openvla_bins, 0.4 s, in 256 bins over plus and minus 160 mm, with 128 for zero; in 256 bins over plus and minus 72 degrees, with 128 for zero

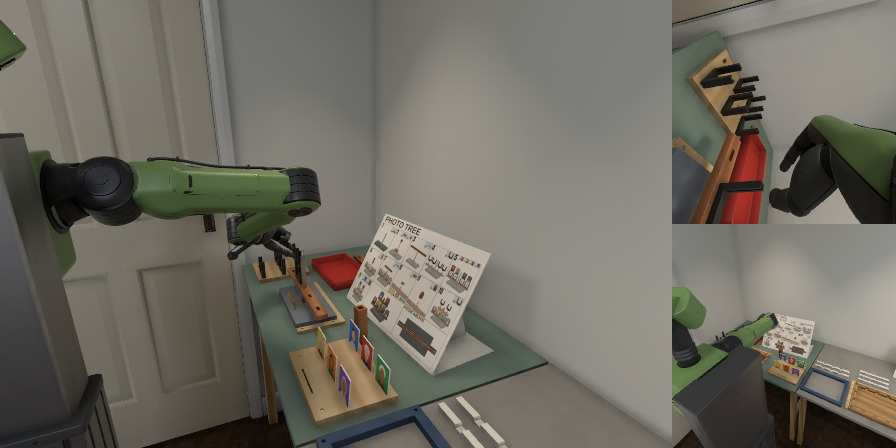R -147 85 1146, 71 56 42, -14 -48 87, 13, tips 15 27 124, 15 67 126, 6 43 74, -10 40 66. Base. Camera 558, -3 -96 -28

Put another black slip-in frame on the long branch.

128 128 128 128 128 128 34 128 128 128 128 128 128 128 128 128 128 128 128 128 128 129
